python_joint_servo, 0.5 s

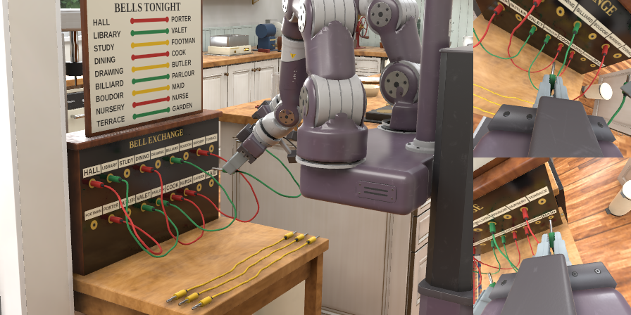R joints 8 19 34 114 -8 -33 12, 512 -236 256, 72 -2 -70, -15 -98 -12, 13. L joints -47 19 48 96 62 -37 -1, 446 -48 229, 73 0 -68, 23 -94 25, 13. Torso joints 826. Base. Camera -532 1380 646, 55 -81 -22, -83 -56 1
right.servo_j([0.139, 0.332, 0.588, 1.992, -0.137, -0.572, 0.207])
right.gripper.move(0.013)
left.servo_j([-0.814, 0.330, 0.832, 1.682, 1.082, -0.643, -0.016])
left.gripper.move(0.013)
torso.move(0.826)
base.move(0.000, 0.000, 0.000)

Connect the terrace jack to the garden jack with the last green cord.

right.servo_j([0.198, 0.553, 0.512, 1.771, -0.491, -0.523, 0.392])
right.gripper.move(0.000)
left.servo_j([-0.784, 0.608, 0.787, 1.312, 0.816, -0.483, 0.043])
left.gripper.move(0.000)
